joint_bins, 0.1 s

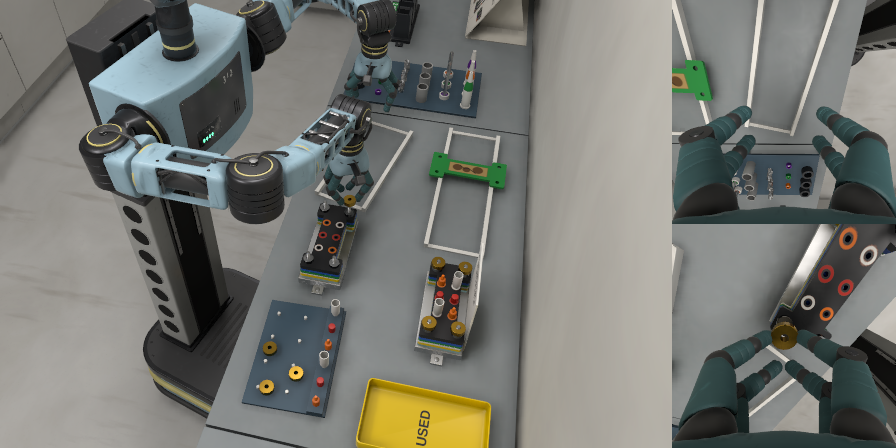R joints 95 -3 -100 90 95 -80 -133, 363 106 106, 0 0 -100, -71 -71 0, 22, tips 19 -18 131, 19 20 131, -19 9 129, -19 -10 128. L joints 112 104 -103 140 -87 99 -128, 296 356 170, 0 0 -100, -96 -27 0, 67, tips 19 41 131, 19 -41 131, -19 -41 131, -19 41 131. Torso joints 723. Base. Camera 798 -768 1115, -31 58 -75, 88 47 1

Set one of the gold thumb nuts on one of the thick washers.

127 128 127 128 127 129 128 15 128 128 128 128 128 128 128 128 128 128 128 128 128 128 128 128 128 128 128 154 128 128 128 128 128 128 128 128 128 128 128 128 128 128 128 128
